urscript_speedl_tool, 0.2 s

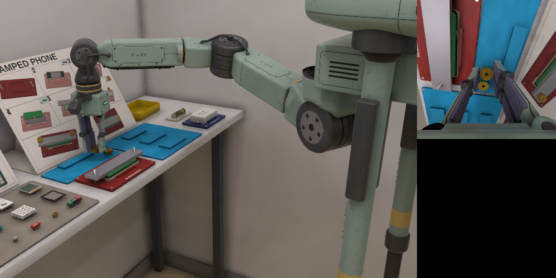R -310 460 1124, 0 100 0, -95 0 32, 24. Base. Camera 1332, -1 37 93, 100 2 0

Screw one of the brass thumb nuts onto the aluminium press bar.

speedl(in_tool([0.068, -0.033, -0.093, -0.02, 0.01, -1.73]), a=5)
rq_move(213)
set_base([0.000, 0.000, 0.00])
